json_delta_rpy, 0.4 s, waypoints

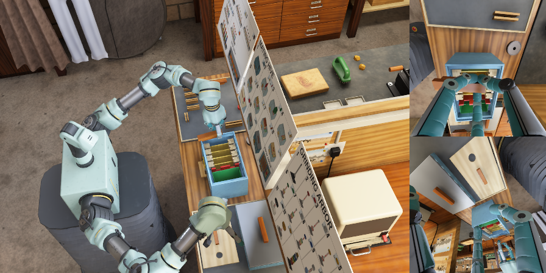R 484 -322 229, 13 34 -93, -50 84 23, 101, tips 0 -109 130, 29 16 146, -29 17 147. L 549 95 184, 9 0 -100, 83 55 7, 16, tips 0 8 146, 7 -4 147, -27 -17 147. Base. Camera 414 -936 1527, 5 60 -80, 98 -16 -7

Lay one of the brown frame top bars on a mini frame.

{"right": {"position": {"x": -0.1, "y": 0.0, "z": 0.0}, "grip": 0.72, "thumb": {"thumb_x": 0.0, "thumb_y": -0.5, "thumb_z": 0.4}, "index": {"index_x": 0.2, "index_y": 0.2, "index_z": 0.0}, "middle": {"middle_x": 0.5, "middle_y": -0.2, "middle_z": -0.2}}, "left": {"position": {"x": 32.9, "y": -96.9, "z": -14.9}, "rotation": {"roll": 0.5, "pitch": -2.0, "yaw": -2.0}, "grip": 0.01, "thumb": {"thumb_x": 0.0, "thumb_y": -5.3, "thumb_z": -2.0}, "index": {"index_x": -6.1, "index_y": 0.3, "index_z": -2.6}, "middle": {"middle_x": 12.0, "middle_y": 7.5, "middle_z": -3.6}}}
